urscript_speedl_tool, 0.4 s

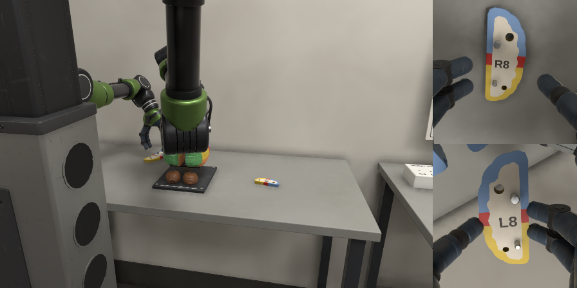R -86 251 1087, -5 77 64, -86 -36 36, 40, tips 0 -29 145, 12 28 146, -12 28 146. L -238 402 1168, -1 100 1, 87 1 -50, 60, tips 0 39 146, 12 -38 147, -12 -37 146. Base. Camera 452, 0 32 95, 100 0 0

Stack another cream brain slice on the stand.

speedl(in_tool([0.042, -0.002, -0.031, -0.27, -0.13, 1.40]), a=5) # right
rq_move(204) # right
set_thumb([0.000, 0.000, 0.000]) # right
set_index([0.000, 0.000, 0.000]) # right
set_middle([0.000, 0.000, 0.000]) # right
speedl(in_tool([0.000, 0.000, 0.000, 0.00, 0.00, 0.00]), a=5) # left
rq_move(134) # left
set_thumb([0.000, 0.000, 0.000]) # left
set_index([0.000, 0.000, 0.000]) # left
set_middle([0.000, 0.000, 0.000]) # left
set_base([0.000, 0.000, 0.000])
